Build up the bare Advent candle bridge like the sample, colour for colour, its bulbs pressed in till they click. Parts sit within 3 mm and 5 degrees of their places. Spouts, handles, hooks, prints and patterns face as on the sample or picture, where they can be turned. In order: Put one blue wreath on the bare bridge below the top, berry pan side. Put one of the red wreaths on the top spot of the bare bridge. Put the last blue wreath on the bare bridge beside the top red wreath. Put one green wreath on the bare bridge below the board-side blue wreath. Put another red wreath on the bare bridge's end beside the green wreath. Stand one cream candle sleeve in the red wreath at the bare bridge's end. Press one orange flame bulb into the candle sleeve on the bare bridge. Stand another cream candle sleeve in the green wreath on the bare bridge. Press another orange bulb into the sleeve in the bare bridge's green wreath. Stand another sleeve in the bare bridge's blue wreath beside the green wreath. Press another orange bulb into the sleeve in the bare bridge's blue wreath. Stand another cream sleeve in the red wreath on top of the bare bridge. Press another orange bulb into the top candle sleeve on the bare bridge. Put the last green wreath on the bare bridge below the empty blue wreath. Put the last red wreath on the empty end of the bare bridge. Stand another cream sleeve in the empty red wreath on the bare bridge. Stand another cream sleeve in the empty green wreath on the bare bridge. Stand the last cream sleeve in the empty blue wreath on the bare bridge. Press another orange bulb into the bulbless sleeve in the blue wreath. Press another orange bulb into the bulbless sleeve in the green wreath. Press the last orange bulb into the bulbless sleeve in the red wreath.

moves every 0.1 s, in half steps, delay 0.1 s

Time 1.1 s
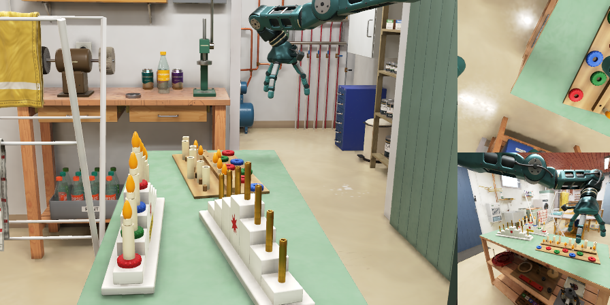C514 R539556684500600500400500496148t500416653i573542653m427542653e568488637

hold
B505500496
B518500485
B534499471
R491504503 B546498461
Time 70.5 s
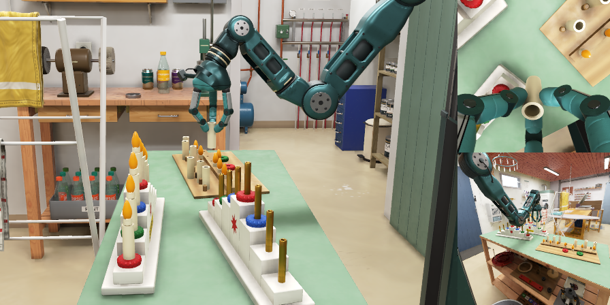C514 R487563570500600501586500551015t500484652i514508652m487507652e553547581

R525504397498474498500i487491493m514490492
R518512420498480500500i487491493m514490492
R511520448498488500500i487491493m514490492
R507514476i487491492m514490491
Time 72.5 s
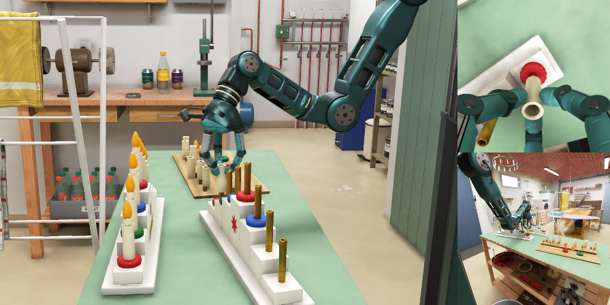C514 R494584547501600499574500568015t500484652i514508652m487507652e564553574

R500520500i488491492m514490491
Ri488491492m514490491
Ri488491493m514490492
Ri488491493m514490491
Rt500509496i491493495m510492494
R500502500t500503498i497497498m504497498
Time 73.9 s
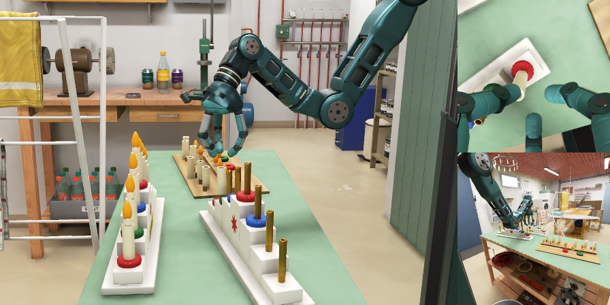C514 R493572557499600499575501566035t500473652i521512652m478513652e560551577

R495512604500504498500
R495524606500506498500
R495528606502506500500
R495530604502504500500
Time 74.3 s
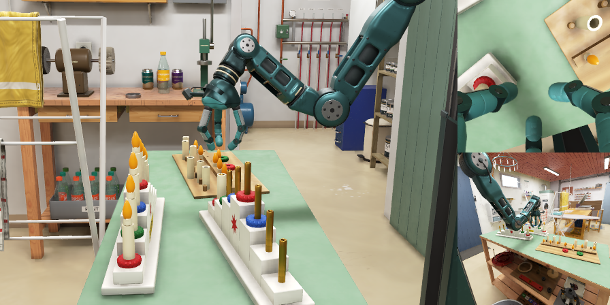C514 R492575576500600498577501564038t500472652i523513652m477514653e561552584

R495532604502504500500
R495534604502504500500
R495536604502504500500
R496536602500504500500
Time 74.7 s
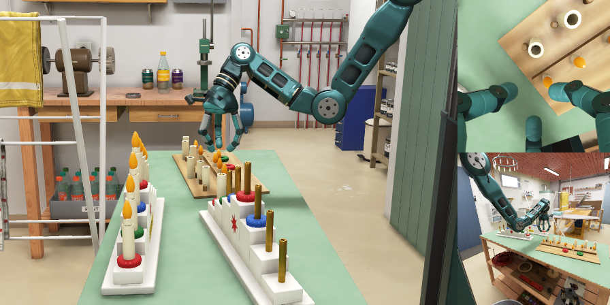C514 R491583601500600499579500562038t500472652i523513652m477514653e563552595

R496536602500506500500
R496538600502506500500
R496538596
R496534576502502500500
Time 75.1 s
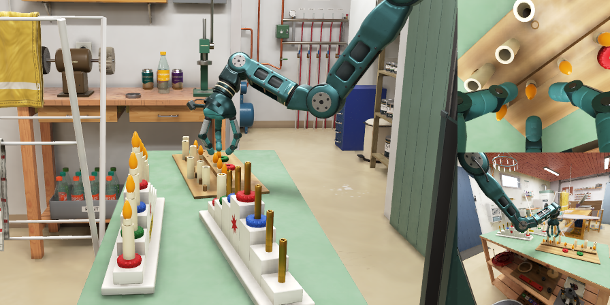C514 R490590620501600499581500559038t500472652i523513652m477514653e562550602

R497526552
R499514524502502502500
R500504506
hold
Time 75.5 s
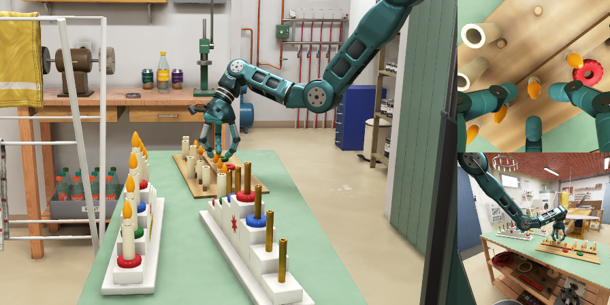C514 R490595630500600500582500558038t500472652i523513652m477514653e561548607

hold
R500500500
R500502500t500502500i499499500m503498500
R500516502t500505500i497498500m505497500
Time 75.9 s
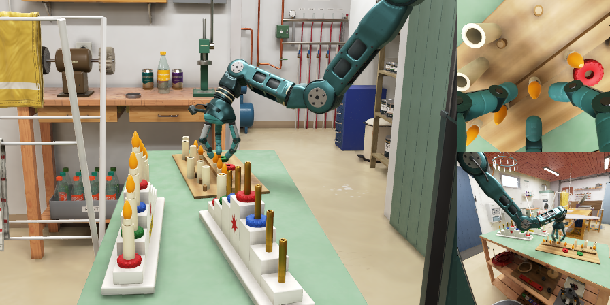C514 R490595630500600500582500558037t500473652i523513652m477513653e561548607

R502532500
R502538500t500504500i497498500m505497500
R500534500t500504500i497498500m505497500
R500528500500500500500t500504500i497498500m505497500
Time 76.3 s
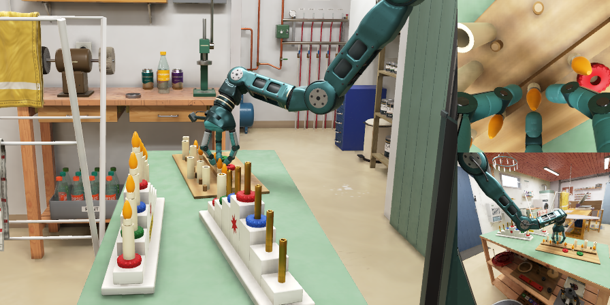C514 R490601630500600500582500558027t500478652i520511652m482510653e561548607

R500524500t500504500i497498500m505497499
R500514500t500504500i497498500m505497499
Rt500504500i497498500m504497500
Rt500504500i496498500m499500500
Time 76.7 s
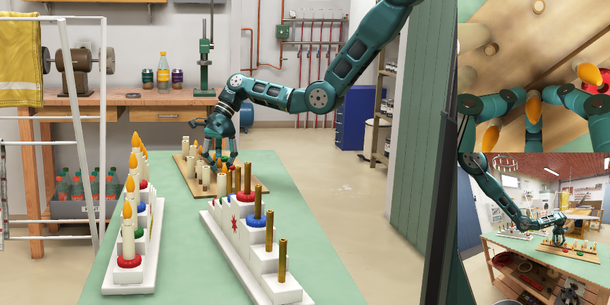C514 R490605630500600500582500558017t500483652i516509652m488507652e562548607

Rt500504500i496498500
Rt500499500i496498500
R500496500t500501499i499500499m502499499
R500476496t500510495i489494493m513493493
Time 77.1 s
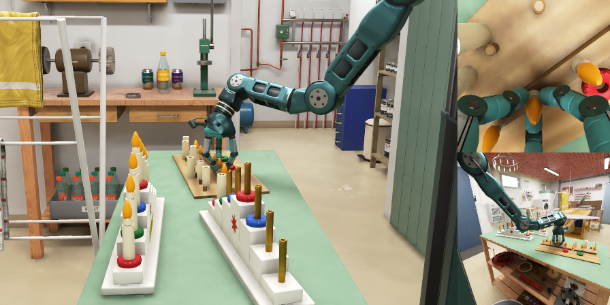C514 R490605630500600500582500558014t500484652i513508652m487508652e562549607

R500452488t500517491i482489488m521488487
R501436462500498500500t500516491i481489488
R504430434t500515492
R504434414500496498500t500516492i481489488m520488487
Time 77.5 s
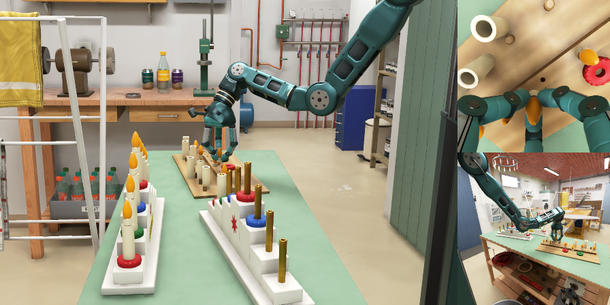C514 R490594624500600500581500558009t500487651i512507651m489506651e562549605

R502442402t500518490i479487486m522487485
R505454396500496500500t500520488i476486483m525485482
R505460394498496500500t500521488i475485482m526485481
R505464392498496500500t500519489i478487484m523486483
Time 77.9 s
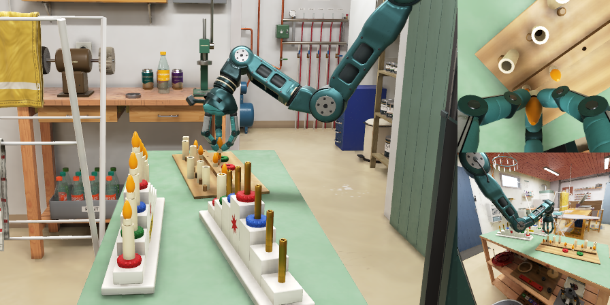C514 R491582600500600500579500561009t500487651i511507651m490506651e563552594

R503466392500496500500t500516491i482489488m519488487
R503472390500496500500t500515492i483489489m518489488
R503476388498496498500i483489489
R505480386498496498500i483489489m518489488
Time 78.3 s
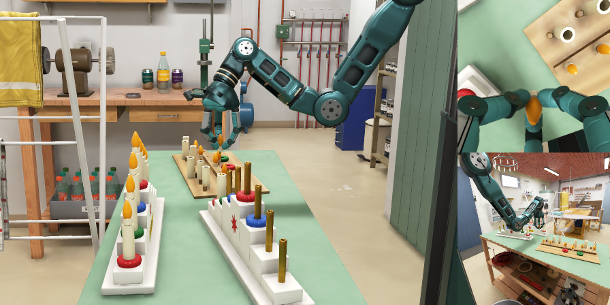C514 R492575577500600500578500563009t500487651i512507651m489506651e562552585

R505482388500496500500i483489489m518489488
R505488388500496500500
R505496394498496500500
R502510418498496500500
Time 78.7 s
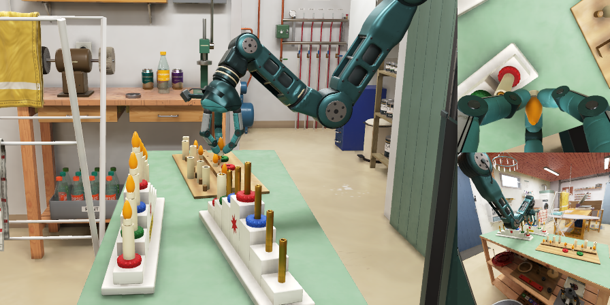C514 R493573556500600501576499565009t500487651i512507651m489506651e561552577

R501520448
R501514476
hold
Ri483489489m518489488
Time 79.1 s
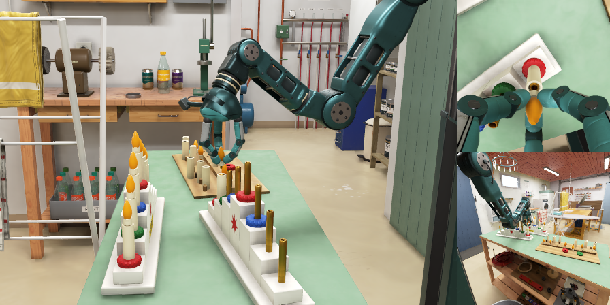C514 R493576546500600500575500566009t500487651i512507651m489506651e561551572

Ri483489489m518489488
R500502500i483489489m518489488
R502508500498500502500i483489489m518488488
R504514500496500502500i483489489m518488488
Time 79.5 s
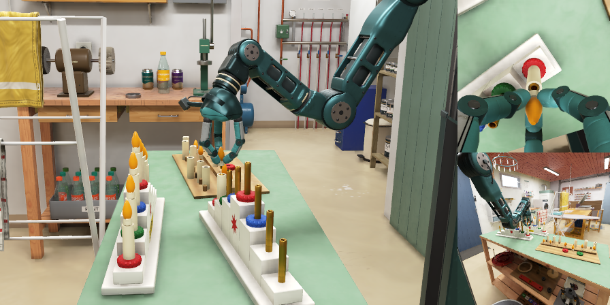C514 R493576546500600499575501566009t500487651i512507651m489506651e562552573

R504518502i483488489m518488488
R500520502i484488489m518488488
R500524500i484488489m518488488
R500526500i484488489m518488488
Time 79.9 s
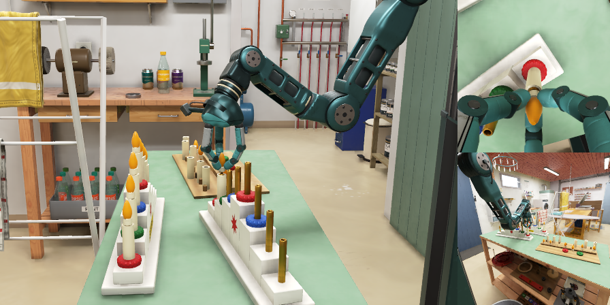C514 R494580546499600498575502566009t500487651i512507651m489506651e564553573

R500528500i484488489m518488488
R500534500t500517491i481487487m521487486
R500536500t500519489i477487484m524486483
R500534500t500521488i475485482m526485481
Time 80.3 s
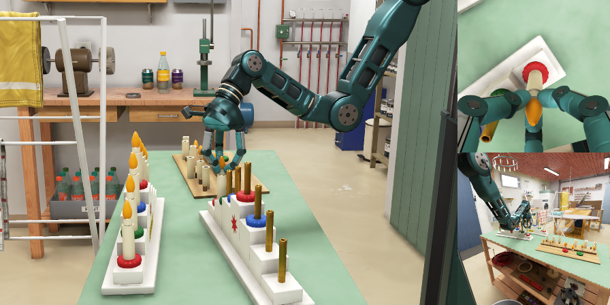C514 R494581546497600497575504566009t500487651i511507650m490506651e565553574

R500526500502500496500
R500518500
R500510500
R500504500
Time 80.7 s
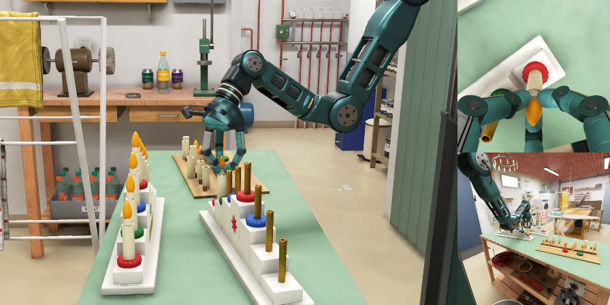C514 R494581546498600498575503566008t500488651i511507650m490506651e565554574

R500502500
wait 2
Rt500511494i486492492m514492491
R500500500t500501500i499500500m501500500
Rt500499500i501500500m499500500
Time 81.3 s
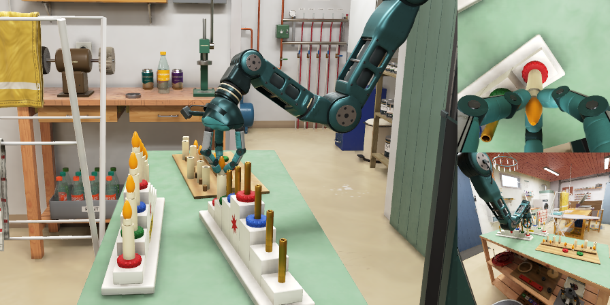C514 R494581546499600498575502566009t500487651i511507651m490506651e565553573

R500494500t500499500i501501500m499501500
R500472502t500498499i501501499m499501499
R498446504t500498499i502501499m498501499
R492428512t500492500i508505500m492505500
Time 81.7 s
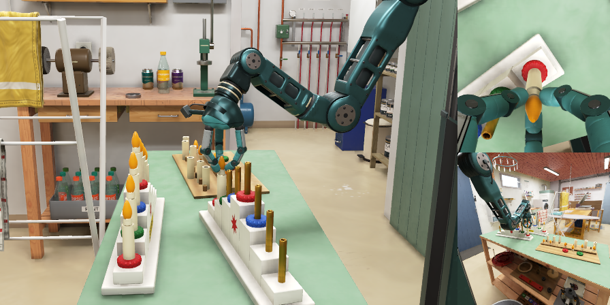C514 R494577546499600498575502566015t500484652i514508651m486508652e562552573

R485430524t500490501i508505501m490506501
R471452545m492504501
R458480565502502498500i503502501
R454506583
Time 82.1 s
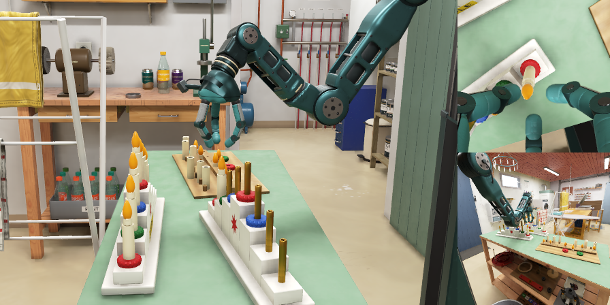C514 R489565553499600498575502566034t500474652i522512652m478513652e554547576

R454524593500502500500
R458536599500504500500
R464542599
R472546599502502500500
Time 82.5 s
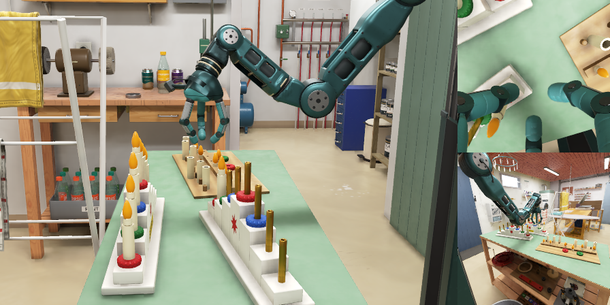C514 R481570571500600498576501564036t500474652i522513652m477513652e551546583

R478548599
R484550600502502502500
R492552598502504500500
R500552598
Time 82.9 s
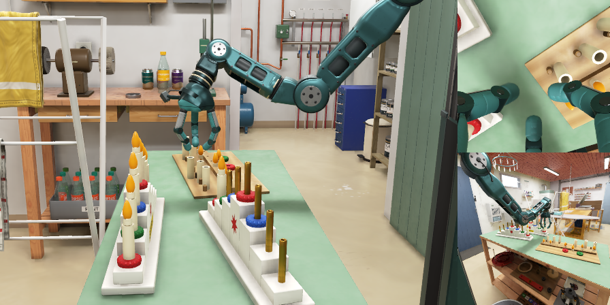C514 R476580592500600499577501563036t500474652i522513652m477513652e550544592

R504550594500502500500
R506544576
R507534550502502502500
R503520524
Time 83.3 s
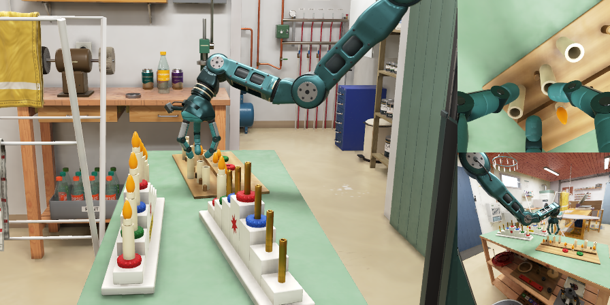C514 R476590611501600499579500562036t500474652i522513652m477513652e551543601

R502508508
hold
hold
R502514500t500505500i496498500m504498500
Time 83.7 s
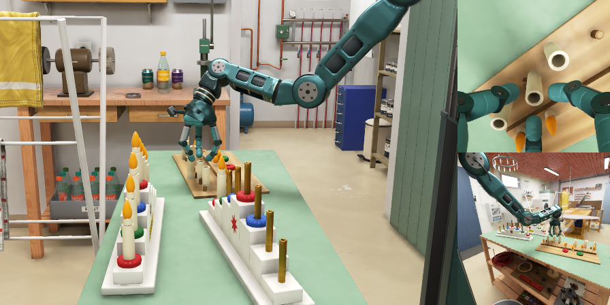C514 R476593614500600500579500561036t500474652i522513652m477513652e552544602

R502528500
R502530500t500505500i496498500
R500524500t500505500i496498500m504498500
R500514500t500505500i496498500
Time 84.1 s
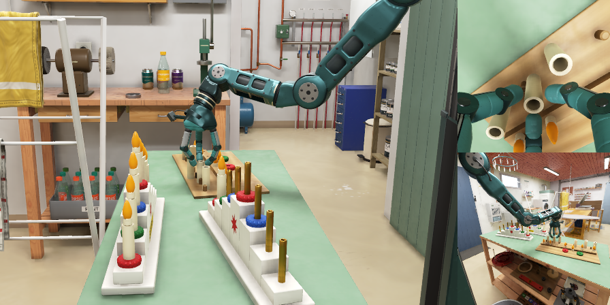C514 R477597615500600500579500561027t500479652i519511652m480511652e552544602

Rt500505500i496498500m504498500
Rt500505500i496498500m504498500
R500496500t500505500i496498500m504498500
R500476500t500502499i497498499m502499499
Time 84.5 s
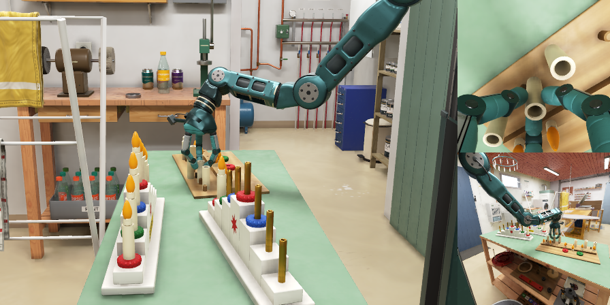C514 R477599615500600500579500561018t500485653i515509653m484509653e552544602

R500450498t500506496i491495495m509495495
R500422494t500511493i485492491m515492491
R504406486500498498500t500513493i484491490m516491490
R509404468500494498500t500512494m516491491
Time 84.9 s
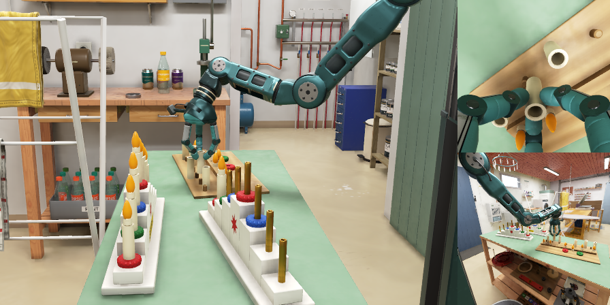C514 R477587614499600500579500562015t500486652i514508652m485509652e551543602

R513414446500492500500
R518432426500488500500
R522446413498486498500
R524456405498484498500
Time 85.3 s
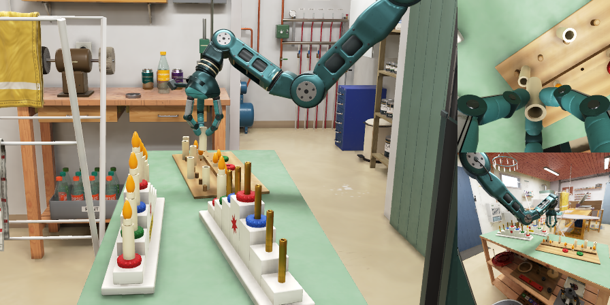C514 R479571604499600501575500566014t500486652i513508652m485509652e550543598

R524464403500484498500
R524472401500484498500
R526476399500484498500
R526478399498482500500
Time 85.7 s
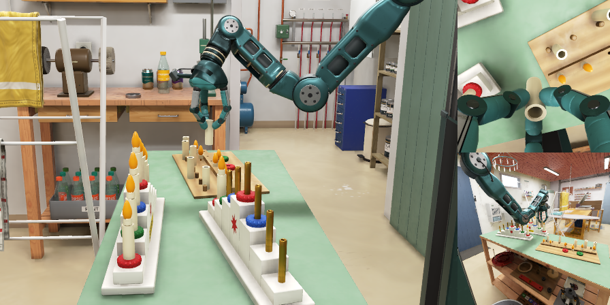C514 R485563580500600501566500575014t500486652i513508652m485509652e550544587

R526480399498482500500
R524482399498482500500
R525484397500484500500
R525484397500484500500
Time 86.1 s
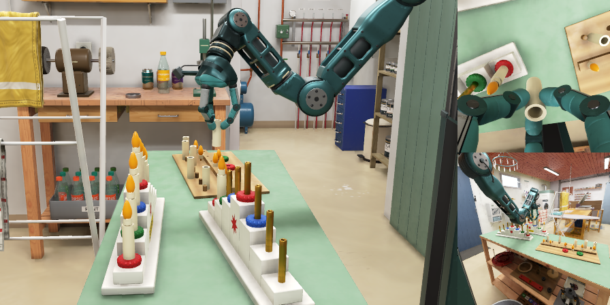C514 R490559561500600500557500583014t500486652i513508652m485509652e550545579

R526488399500484498500
R524492405498484498500
R522498415498486500500
R515508440498490500500
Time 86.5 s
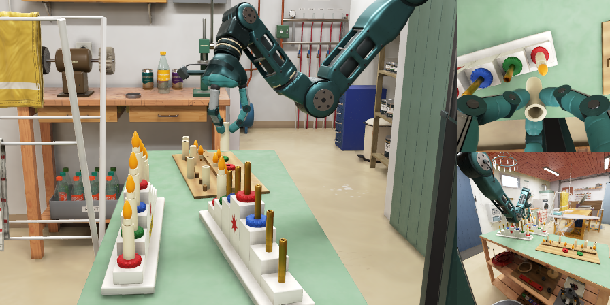C514 R496556540500600501546499589014t500486652i513508652m485509652e550543568

R509516466500494500500
R502512488
R500504498
R500500502498500500500
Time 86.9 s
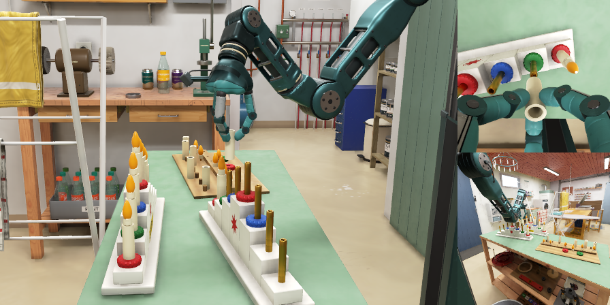C514 R498558531500600501542499591014t500486652i513508652m485509652e552544564

hold
R500500500
R500502500
R500510498502500500500
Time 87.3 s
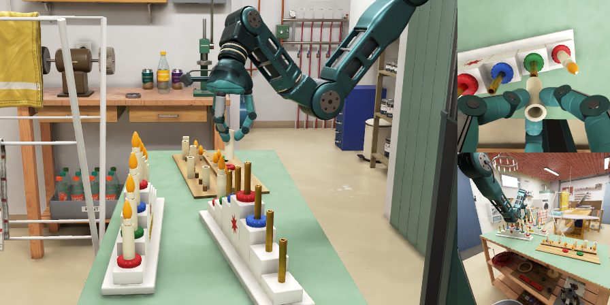C514 R498558531500600500542500591014t500486652i513508652m485509652e552544564

R500520498504500500500
R500524498504500500500
R500524498
R500524498502500500500
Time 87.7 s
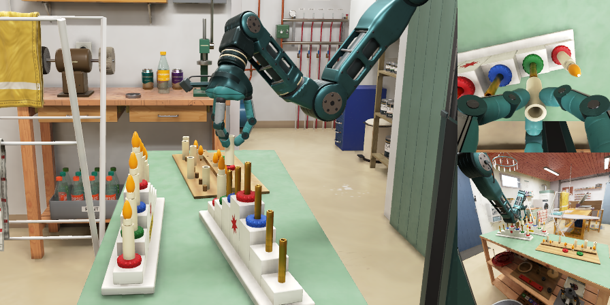C514 R498562531500600502542498591014t500486652i513508652m485509652e553545564

R500524500
R500530500
R500540502
R500550500
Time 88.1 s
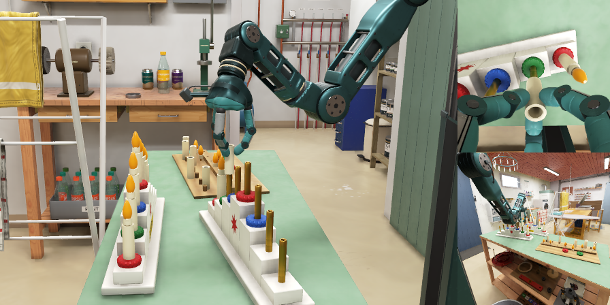C514 R498568531500600503542497591014t500486652i513508652m485509652e556546565

R500556500
R500550500
R500538500
R500520500
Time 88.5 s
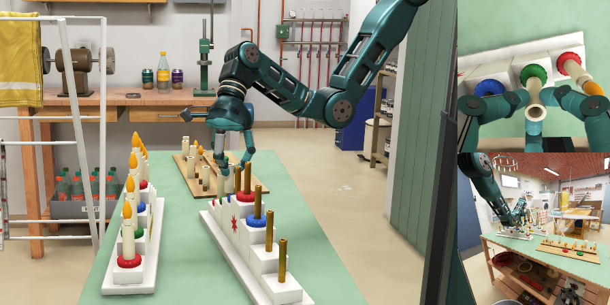C514 R498578531501600503542497591014t500486652i513508652m485509652e560550566

Rt500511495i485492491
hold
hold
R500502500t500505497i492496496m508495496
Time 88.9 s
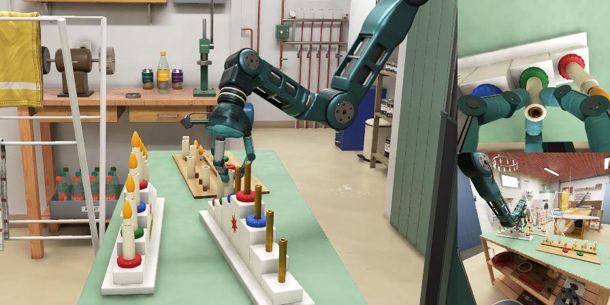C514 R498581531500600503542497591014t500486652i513508652m485509652e561550567

R500498500t500500499i499500500m501500500
R500474502t500499500i501500500m499500500
R500448504t500499500i501501500m499501500
R500432514t500498500i501501500m499501500
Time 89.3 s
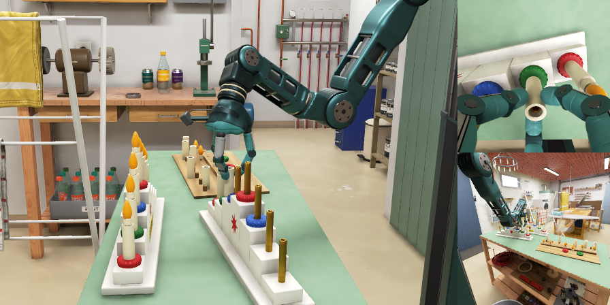C514 R498578531500600503542497591018t500484652i515509652m484510652e560550567

R499430530500502500500t500497500i502501500m498501500
R497450556500504500500t500490500i507504500m492504500
R496476582500506498500t500490499i507504500
R497502602498508498500t500493499i506503500m495503500
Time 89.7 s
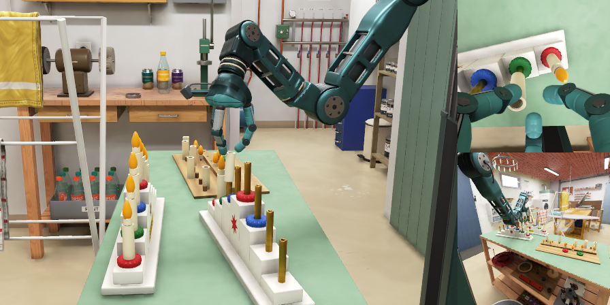C514 R497566539500600502544498590031t500475653i519511652m479512652e556547568

R495518610498508500500t500498500m499501500
R495528612500508500500t500501500
R493534608500506500500
R493536606500506500500
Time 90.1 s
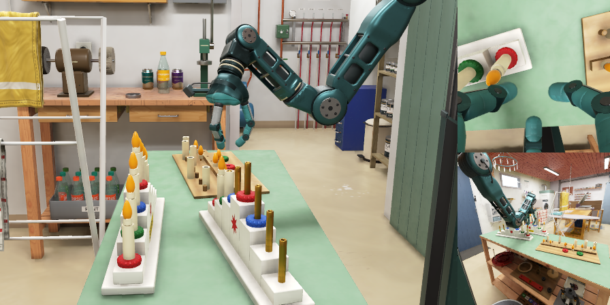C514 R496570562500600501549499587038t500472652i523513652m476514652e558550579

R495540606500508500500
R495540608500508500500
R495542606500508500500
R495544606500508500500
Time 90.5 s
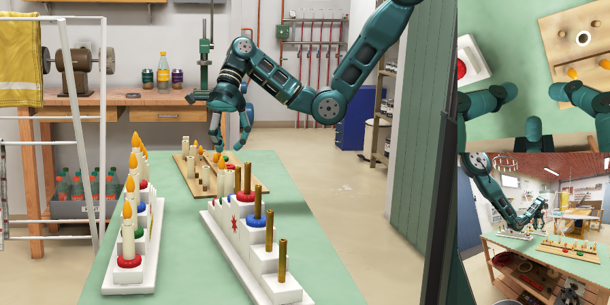C514 R495578585500600500553500585038t500472652i523513652m476514652e561552589

R495544604500508500500
R494546602502506500500
R494548592502506502500
R496546568
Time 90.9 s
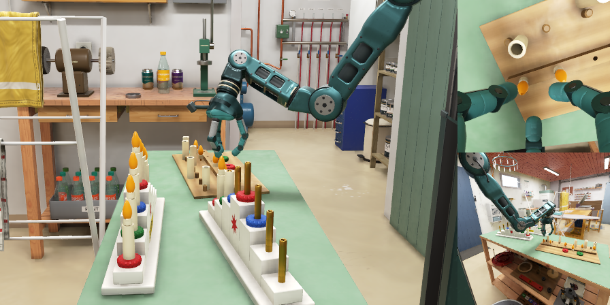C514 R494588607501600500558500582038t500472652i523513652m476514652e562551598

R499538540500504500500
R500522518
hold
hold
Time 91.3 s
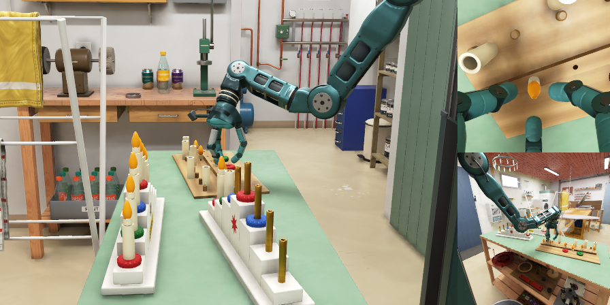C514 R494595615501600500560500580038t500472652i523513652m476514652e562550602

hold
R500516498t500502500i498499500m502499500
R500532500t500504500i496498500m504498500
R502538500m504498500
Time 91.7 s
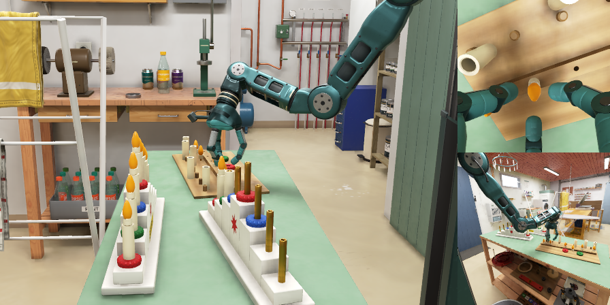C514 R494597614500600500560500580036t500473652i522513652m477513652e563551601

R500534500t500504500i496498500m504498500
R500530500t500504500i496498500m504498500
R500524500t500504500i496498500m504498500
R502514500t500504500i496498500m504498500
